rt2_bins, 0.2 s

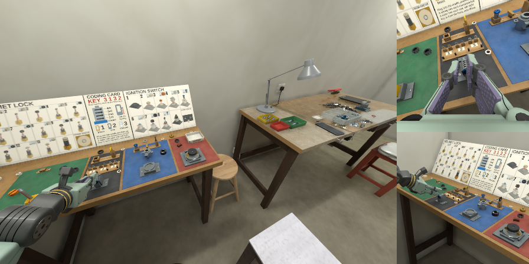R 685 247 77, 85 -6 -52, -20 -96 -22, 14. Base. Camera 239 -32 514, 77 -30 -56, -36 -93 0

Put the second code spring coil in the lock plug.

0 136 129 136 163 166 103 226 128 128 128
